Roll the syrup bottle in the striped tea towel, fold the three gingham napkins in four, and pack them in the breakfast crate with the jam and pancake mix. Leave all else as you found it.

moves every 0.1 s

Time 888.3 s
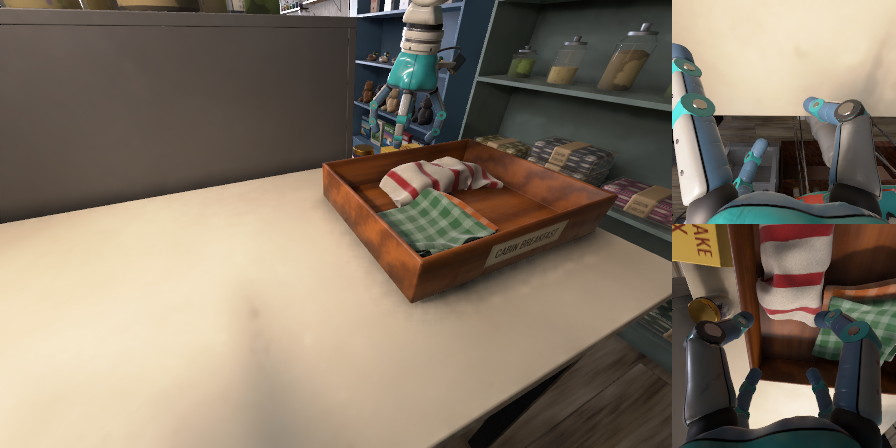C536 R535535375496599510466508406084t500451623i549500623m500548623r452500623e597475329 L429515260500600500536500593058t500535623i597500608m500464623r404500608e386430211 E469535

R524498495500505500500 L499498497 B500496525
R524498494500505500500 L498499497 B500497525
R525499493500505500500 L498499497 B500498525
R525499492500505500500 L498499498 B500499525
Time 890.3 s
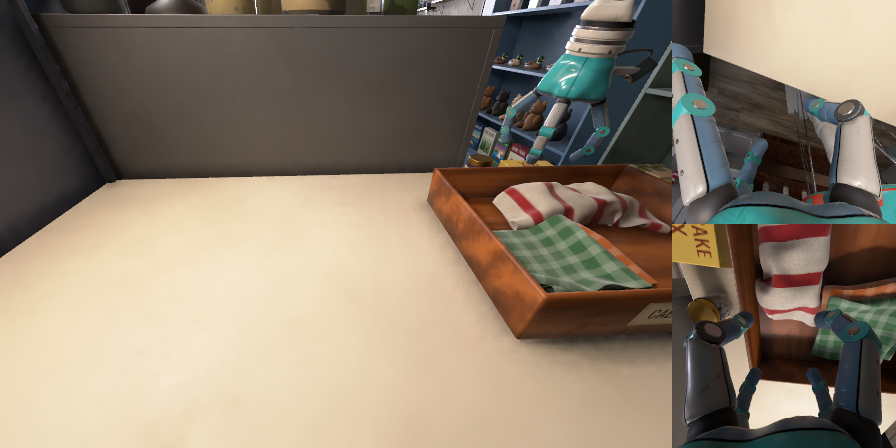C536 R587535356499599511435508424084t500451623i549500623m500548623r452500623e630450301 L425515257500600500536500593058t500535623i597500608m500464623r404500608e384429206 E469535

R520499487500504500500 B503513522
R521499486500504500500 L500499501 B502514519
R522499485500504500500 L501498500500501500500 B502515519
R520498486500504500500 L501498499 B502515519
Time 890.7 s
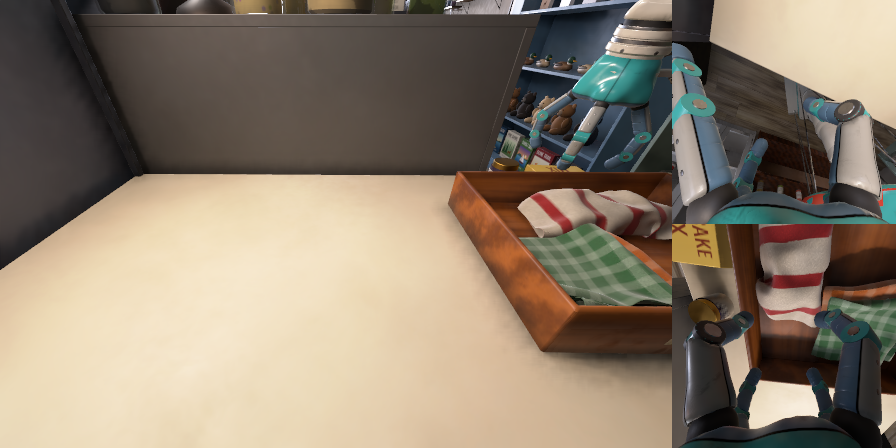C536 R596535350500599511430508429084t500451623i549500623m500548623r452500623e631443294 L425515258500600500536500593058t500535623i597500608m500464623r404500608e384430206 E469535

R516498487500504500500 B502516517
R515499488500504500500 L499499501 B502516516
R515499488500504500500 B502517515
R515498488500503500500 L501499500500501500500 B502518513
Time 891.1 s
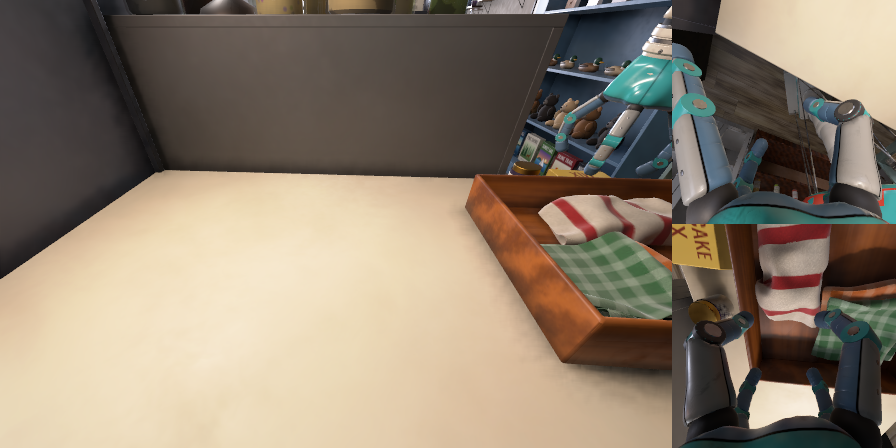C536 R602535345501599511426508433084t500451623i549500623m500548623r452500623e632437289 L425515258500600500537500593058t500535623i597500608m500464623r404500608e384430206 E469535

R514498488500503500500 B502518513
R512499489500503500500 L500498500 B502519511
R511499490500502500500 B501519510
R510499490500502500500 L500499500 B501520509
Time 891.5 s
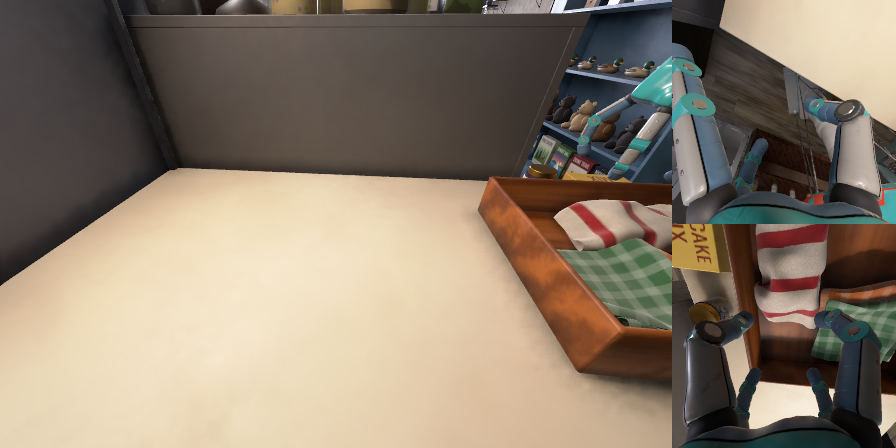C536 R608535340501599511424508436084t500451623i549500623m500548623r452500623e631433286 L425515258500600500538500593058t500535623i597500608m500464623r404500608e384430206 E469535

R509498491500502500500 B501520511
R507498494500502500500 L500499500500501500500 B501520508
R506499494 B501521506
R507499493500501500500 L501498500 B501521505
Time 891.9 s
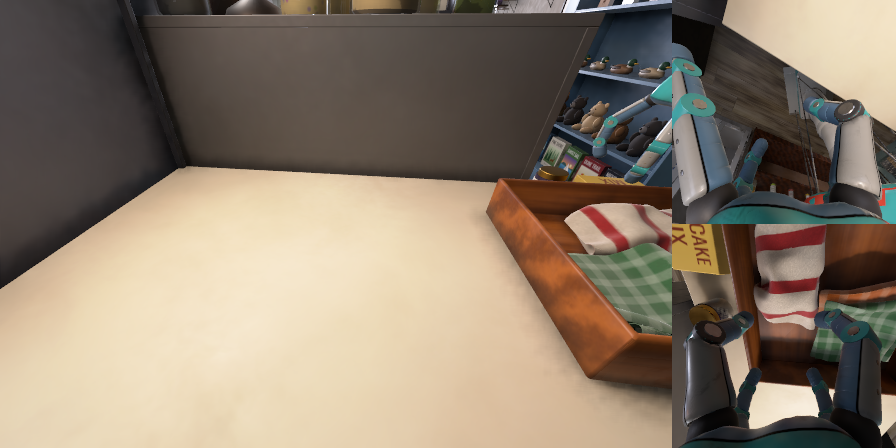C536 R611535337501599511422508438084t500451623i549500623m500548623r452500623e631431283 L425515259500600500538500592058t500535623i597500608m500464623r404500608e384430206 E469535

R506499493500502500500 L502498500 B501521503
R504499495 L502499501500501500500 B501521502
R503499497
R503499497 L500499501
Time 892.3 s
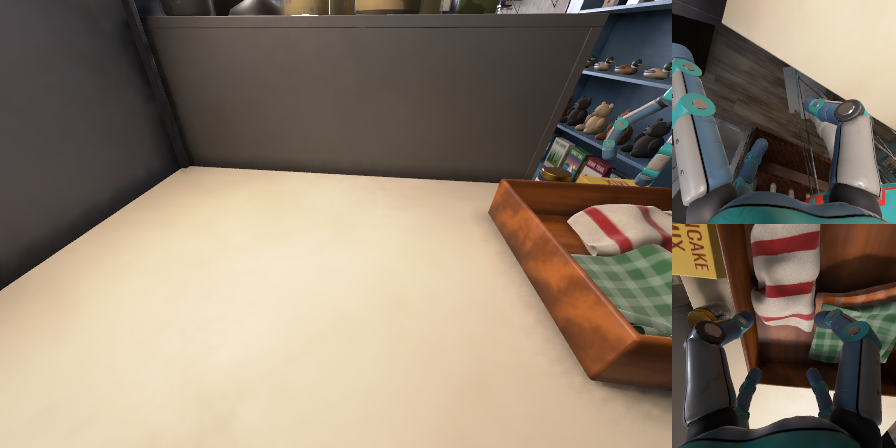C536 R612535336502599511421508439084t500451623i549500623m500548623r452500623e630430283 L425515259500600500539500592058t500535623i597500608m500464623r404500608e384430207 E469535

hold
R501498499500501500500 L501499500
L501499500
R501499500
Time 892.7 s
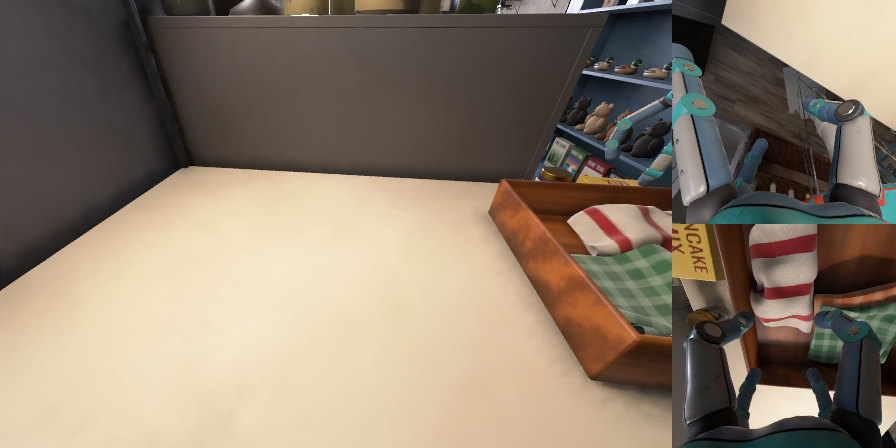C536 R613535335502599511421508440084t500451623i549500623m500548623r452500623e630430282 L425515260500600500539500592058t500535623i597500608m500464623r404500608e384430208 E469535

R501499499
hold
hold
B500500500
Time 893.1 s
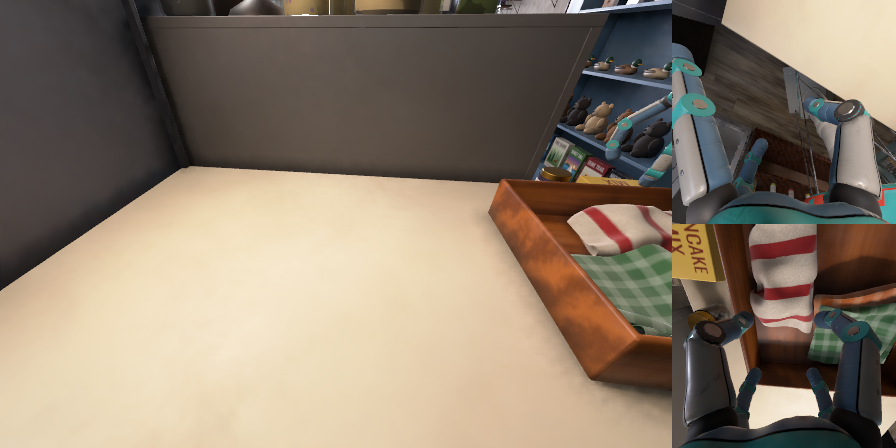C536 R613535335502599511421508440084t500451623i549500623m500548623r452500623e630429282 L425515260500600500539500592058t500535623i597500608m500464623r404500608e384430208 E469535

E490499
E465495
E433491
E410487
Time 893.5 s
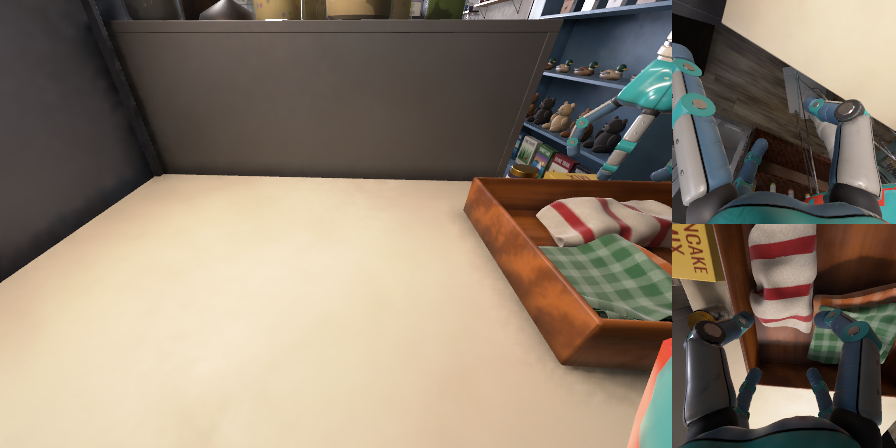C535 R600536347500599511428508431084t500451623i549500623m500548623r452500623e623430297 L422515250500600500528500596058t500535623i597500608m500464623r404500608e387430194 E462534

E405487
E423489
hold
hold
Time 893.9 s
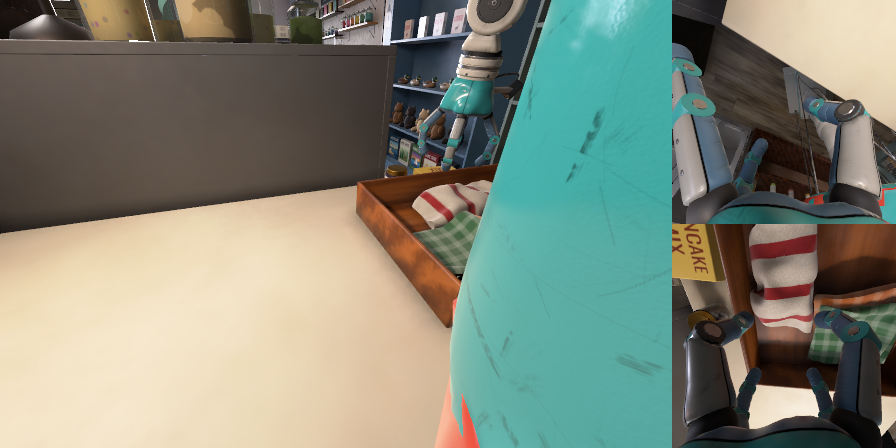C532 R553537372497599510456508411084t500451623i549500623m500548623r452500623e592431333 L419517221500600500494500600058t500535623i597500608m500464623r404500608e406431156 E442532

hold
hold
hold
hold
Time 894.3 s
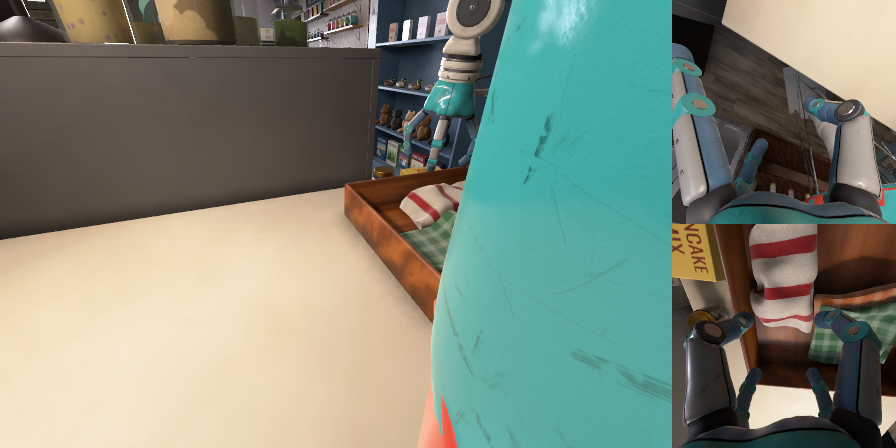C532 R550537373497599510458508409084t500451623i549500623m500548623r452500623e590431335 L419517218500600500491500600058t500535623i597500608m500464623r404500608e408432153 E441531

hold
R495499511499500500500
R490499522
R488499525498500499500
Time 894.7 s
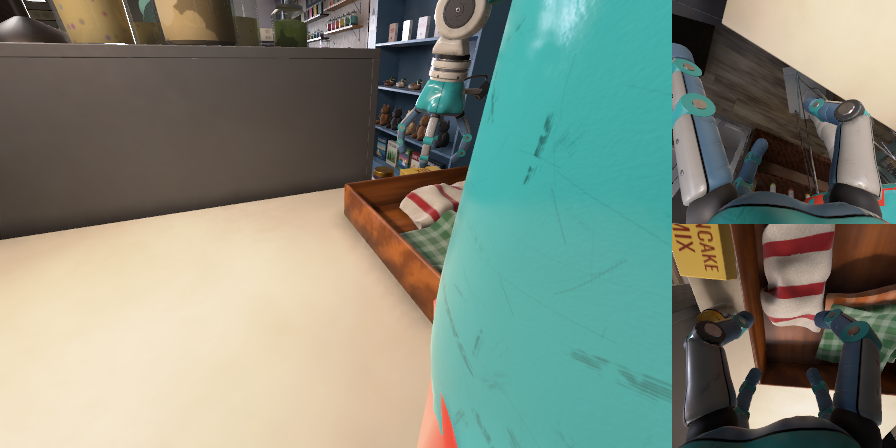C532 R547537379497600509458507409084t500451623i549500623m500548623r452500623e589434337 L419517218500600500491500600058t500535623i597500608m500464623r404500608e408432153 E441531

R489499524498500499500
R490499523498500500500
R491500522498500500500
R491500521
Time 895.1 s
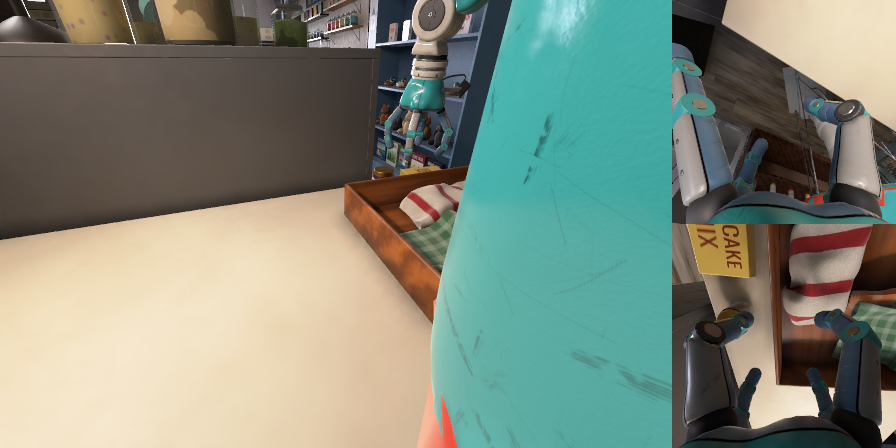C532 R543537389498600505458504409084t500451623i549500623m500548623r452500623e587441343 L419517218500600500491500600058t500535623i597500608m500464623r404500608e408432153 E441531

R491500519499500499500
R492499517499500499500
R494499516498500499500
R495500515
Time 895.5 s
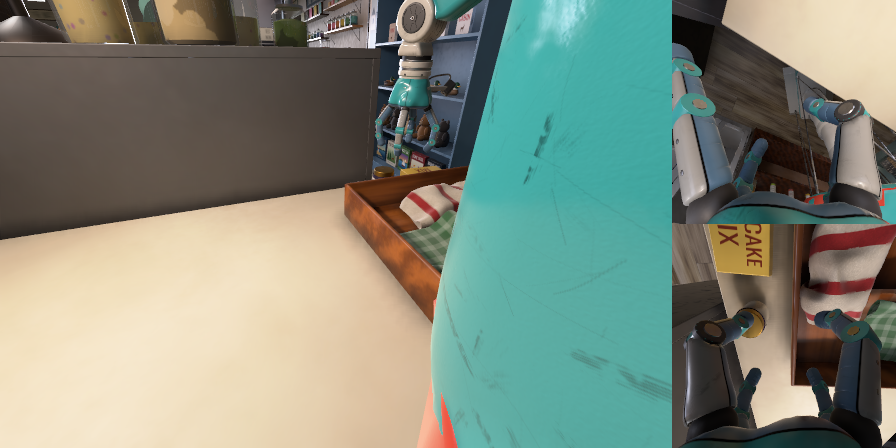C532 R539537396499600503458502409084t500451623i549500623m500548623r452500623e584448348 L419517218500600500491500600058t500535623i597500608m500464623r404500608e408432153 E441531

R495502514
R495503513500500500500
R495503512499500500500
R495504512
